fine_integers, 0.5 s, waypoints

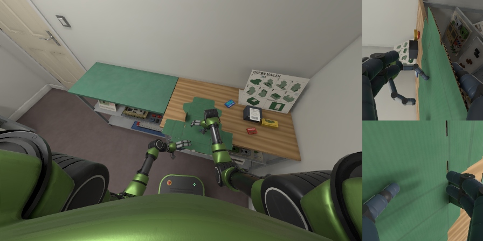R 530 -89 843, 16 54 -83, 23 80 56, 70, tips 0 -44 145, 12 43 147, -12 43 147. L 374 -24 855, 22 -96 -14, -3 13 -99, 73, tips 0 47 146, 12 -43 147, -12 -43 147. Base. Camera 95 6 1702, 50 3 -87, 7 -100 0
53047,-8871,84303,4144,28981,8859,6966,0,-4405,14541,1151,4271,14677,-1151,4271,14677,37437,-2432,85518,-2592,22488,-19589,7281,0,4726,14579,1152,-4264,14660,-1151,-4265,14660,0,0,0

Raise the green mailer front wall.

52800,-9001,83242,4146,28932,9116,9319,0,-6742,14320,1152,4259,14697,-1152,4260,14697,44360,-4549,90314,-2779,24367,-17456,6719,0,4085,14466,1151,-4337,14661,-1152,-4337,14661,9,-2,-1
